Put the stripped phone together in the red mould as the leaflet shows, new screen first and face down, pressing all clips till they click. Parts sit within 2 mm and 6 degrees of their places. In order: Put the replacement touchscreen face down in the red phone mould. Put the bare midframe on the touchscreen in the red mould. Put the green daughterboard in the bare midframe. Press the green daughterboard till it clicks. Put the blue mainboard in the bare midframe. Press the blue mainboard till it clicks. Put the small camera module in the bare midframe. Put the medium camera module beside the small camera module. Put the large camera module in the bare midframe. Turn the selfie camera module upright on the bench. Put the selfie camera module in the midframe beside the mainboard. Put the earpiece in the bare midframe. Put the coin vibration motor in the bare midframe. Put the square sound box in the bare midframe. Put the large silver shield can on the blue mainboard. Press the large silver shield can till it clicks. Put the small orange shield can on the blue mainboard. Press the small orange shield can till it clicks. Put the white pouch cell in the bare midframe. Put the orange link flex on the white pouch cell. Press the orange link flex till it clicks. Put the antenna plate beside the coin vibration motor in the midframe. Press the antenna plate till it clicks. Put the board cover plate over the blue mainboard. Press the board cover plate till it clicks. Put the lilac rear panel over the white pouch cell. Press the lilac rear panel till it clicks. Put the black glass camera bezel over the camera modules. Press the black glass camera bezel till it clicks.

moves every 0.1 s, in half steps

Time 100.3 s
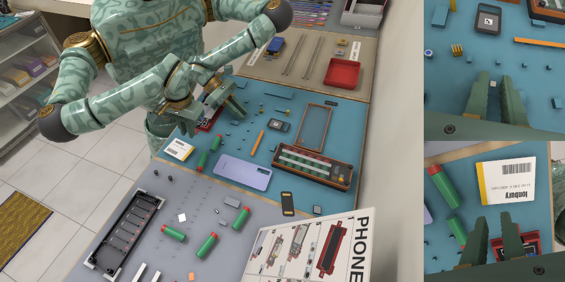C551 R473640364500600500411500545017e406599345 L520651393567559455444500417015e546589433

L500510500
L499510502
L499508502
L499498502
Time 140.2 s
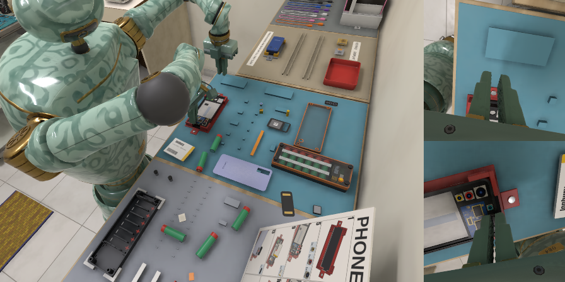C551 R477650387493599487456486411005e476572327 L501640439500600500586500450010e471586504

R505504503
R506502501
hold
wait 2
R500500500500500500500
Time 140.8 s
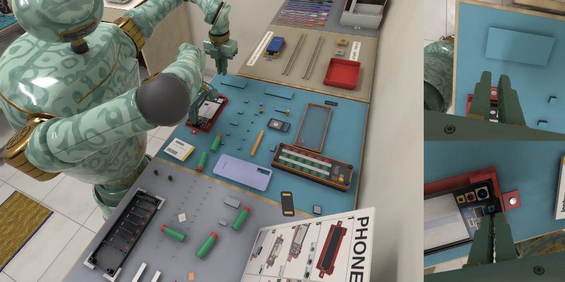C551 R477650387493599487456485411005e477572327 L501640439500600500586500450010e471587504

hold
hold
hold
R500500500500500500500
hold
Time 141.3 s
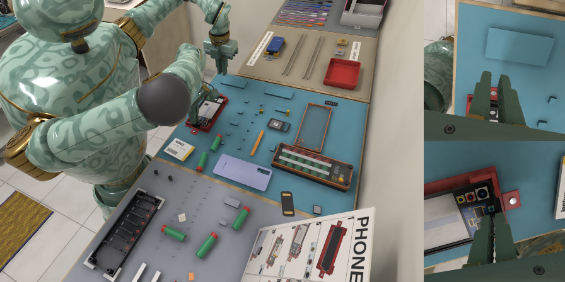C551 R477650387492599487456485411005e477572327 L501640439500600500586500450010e471587504

hold
hold
R498500499500500500510
R498500499500500500505
hold
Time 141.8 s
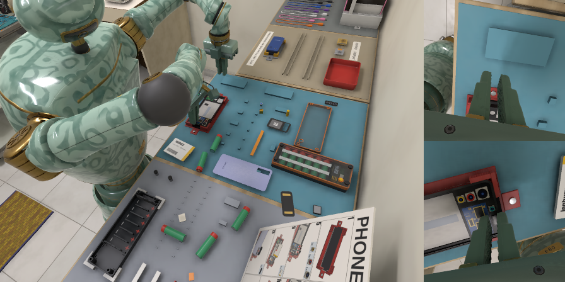C551 R477650387492599487456485411009e477572327 L502640439500600500586500450010e471587504

hold
L502498496500504500510
L514500485502524496500
R500498500 L529502470505544494500
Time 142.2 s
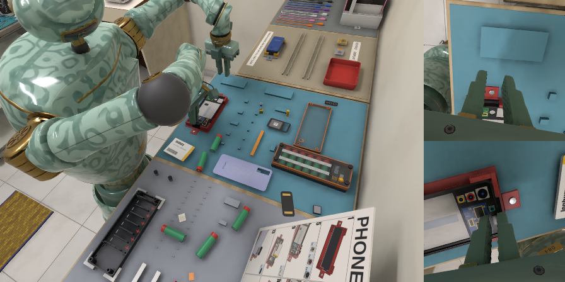C551 R477650387492599487456485411009e477572327 L504640437502600501580499440020e473586503

R502490501501500498500 L540502457506560492500
R504480500502502496500 L547502452507570490500
R501468494 L548502450505574489500
R496460478503500499500 L548502450505576489500
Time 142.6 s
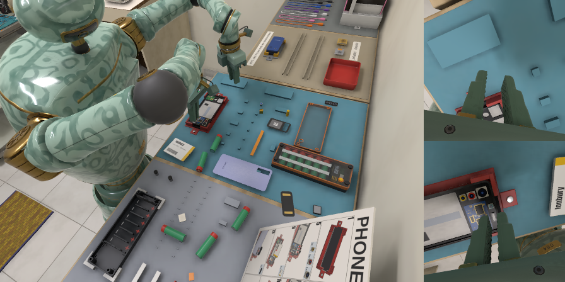C551 R478645386494599488455486412009e476570326 L513641427509600503541499409020e482588494

R490466450505500498500 L549502448504576488500
R487478424507500495500 L550500447503576486500
R485486407509500496500 L550500447500574487500
R484490404509500496500 L550502447497574487500
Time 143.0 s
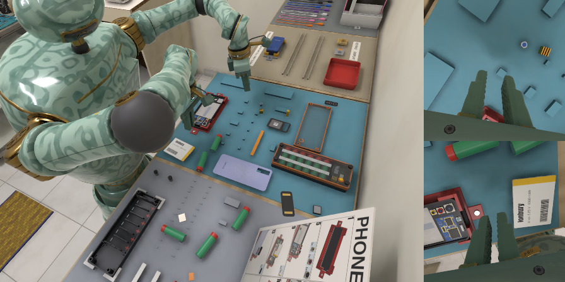C551 R475641370497600494455493411009e472566308 L524641416518598496487499401020e489593486

R483492406509500496500 L548504446496574487500
R484494416507500495500 L544504448497572485500
R487496433505500498500 L537506458497558487500
R490498454503500499500 L526510471497542492500
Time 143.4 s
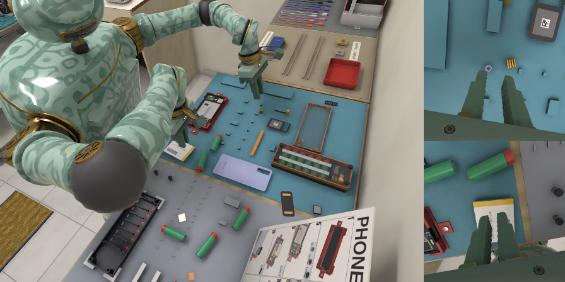C551 R472640354499600500455500411009e464568287 L533643406521597485444499417020e493601480

R496498478 L514508485498522495500
L505502496499508497500
hold
R498500499
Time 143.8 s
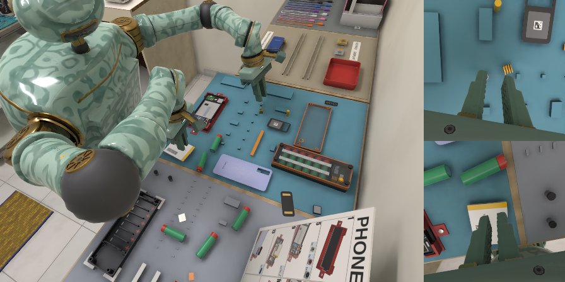C551 R471640353500600500455500411009e463568284 L534643405522596483438500422020e493603479

R498500499 L498502504
L500512513
L501518521
L499514515
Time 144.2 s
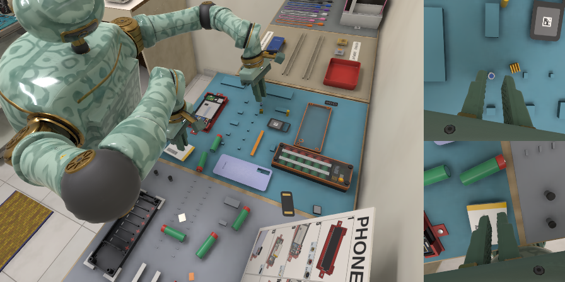C551 R471640353500600500455499411009e463568284 L534646408522596483438500421020e492604481

L499504506
hold
hold
hold
L501504498
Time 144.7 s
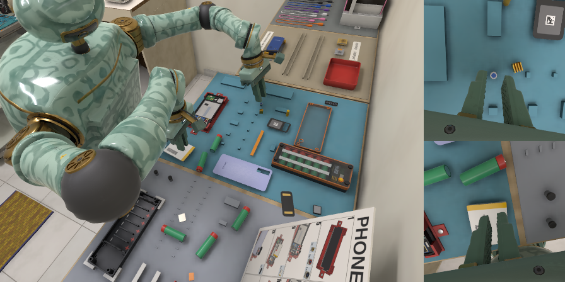C551 R471640353500600500455499411009e463568284 L534646408522596483438500421020e492605482

L501508498
L501510498
L501510498
L501510498
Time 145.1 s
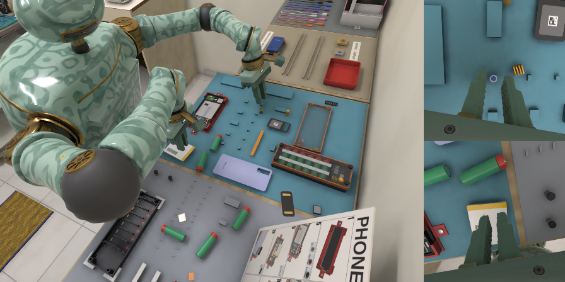C551 R471640353500600500455499411009e463568284 L535649407522596483438500421020e492606481

L501508498
L501508498
L501508498
L501510498
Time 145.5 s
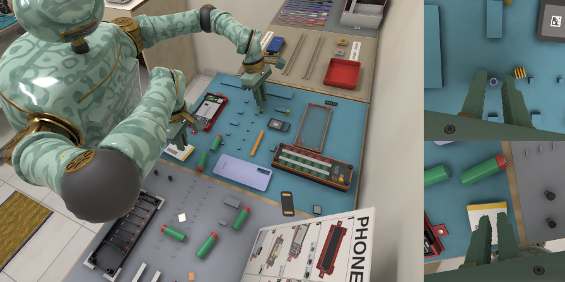C551 R471640353500600500455499411009e463568284 L535651407522596483438500421020e492607481

L501510498
L501510498
L500510500
L498510499
